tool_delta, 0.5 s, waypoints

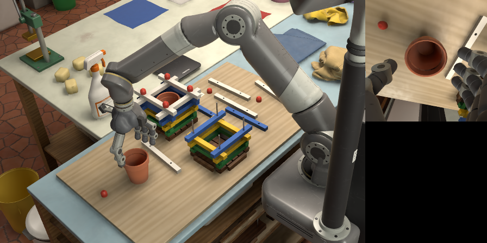R -254 1095 1187, 0 100 0, 54 0 84, 103, tips 0 -64 176, 30 62 178, 0 62 179, -30 62 179. Base. Camera 1244, -6 64 77, 100 9 0

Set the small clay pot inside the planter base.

R500500539500500500501t500500500i500500500m500500500r500500500 B500500500
